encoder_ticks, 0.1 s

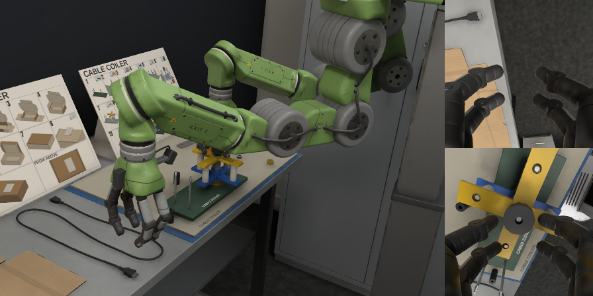R joints -35 -23 87 45 126 140 -33, 413 35 139, 1 0 -100, -97 -24 -1, 43, tips 18 -30 146, 18 29 146, -18 29 146, -18 -29 147. L joints 55 -6 86 35 115 154 43, 336 565 202, 1 0 -100, -96 28 -1, 35, tips 18 25 147, 18 -25 147, -18 -25 147, -18 25 147. Torso joints 755. Base. Camera -95 1259 737, 34 -85 -41, -91 -40 7
1650,1791,3041,2556,3478,3643,1675,43,18,-30,146,18,29,146,-18,29,146,-18,-29,147,2679,1976,3028,2452,3362,3797,2540,35,18,25,147,18,-25,147,-18,-25,147,-18,25,147,755,0,0,2048

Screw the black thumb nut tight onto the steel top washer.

1649,1763,3055,2575,3472,3652,1356,43,18,-30,146,18,30,147,-18,29,146,-18,-29,147,2679,1977,3032,2448,3359,3800,2537,35,18,25,147,18,-25,147,-18,-24,147,-18,24,147,753,0,0,2048
